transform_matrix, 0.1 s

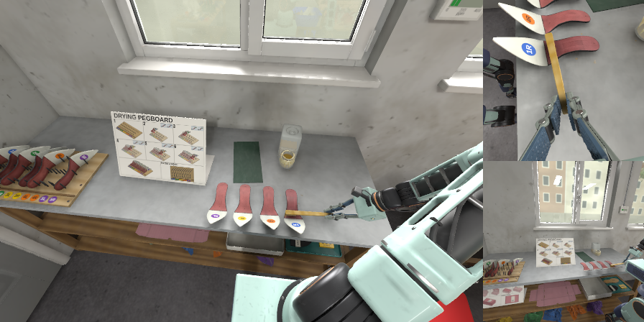R 387 -170 40, 14 52 -84, 98 3 18, 13. Base. Head 6 49. Camera -2 143 763, 66 7 -75, 10 -99 0
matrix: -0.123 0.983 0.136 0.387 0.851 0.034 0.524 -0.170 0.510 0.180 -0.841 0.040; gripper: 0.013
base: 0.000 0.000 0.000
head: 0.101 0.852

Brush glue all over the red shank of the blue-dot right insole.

matrix: -0.123 0.983 0.136 0.387 0.851 0.034 0.524 -0.156 0.510 0.180 -0.841 0.038; gripper: 0.009
head: 0.098 0.850
